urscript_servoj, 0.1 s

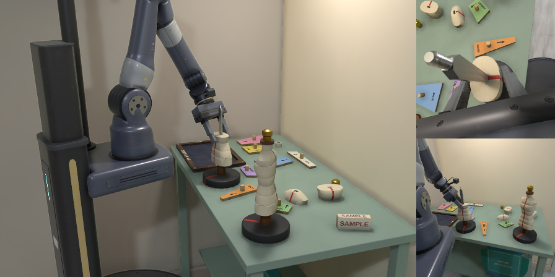R joints -2 22 128 123 -43 133, 327 -120 163, 7 -57 -82, -99 -11 0, 53. Torso joints 487. Base. Camera -508 -1314 638, 52 79 -31, 83 -56 -2
servoj([-0.0275, 0.3845, 2.2288, 2.1416, -0.7496, 2.3190])
rq_move(132)
set_torso([0.487])
set_base([0.000, 0.000, 0.0000])

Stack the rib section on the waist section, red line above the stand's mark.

servoj([-0.0263, 0.3852, 2.2284, 2.1418, -0.7491, 2.3177])
rq_move(76)
set_base([0.000, 0.000, 0.0001])
